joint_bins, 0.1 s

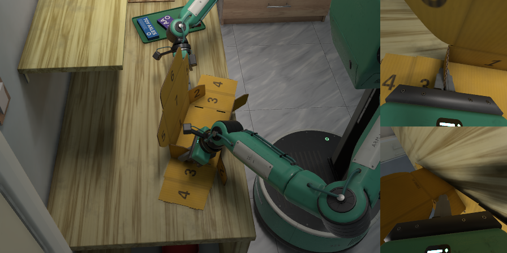R joints 73 37 -95 84 -42 47 -156, 609 -45 65, -11 84 -54, -18 -55 -82, 0. L joints 67 50 -91 106 40 -49 53, 645 200 18, 58 -22 -79, -34 -94 1, 3. Torso joints 603. Base. Camera 686 908 1048, -6 -63 -78, -100 8 0

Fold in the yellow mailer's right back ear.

128 128 128 128 128 128 128 0 128 128 128 128 128 128 128 1 128 128 128 128
